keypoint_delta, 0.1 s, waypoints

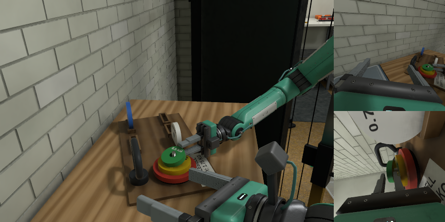R 28 475 732, -83 1 -56, 2 100 0, 24. L -3 278 322, -78 11 62, 62 22 75, 110. Base. Camera 558, -2 42 91, 100 5 0

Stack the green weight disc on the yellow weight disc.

R511500508501505501501496501 L500500500500500500500500500 B500500500
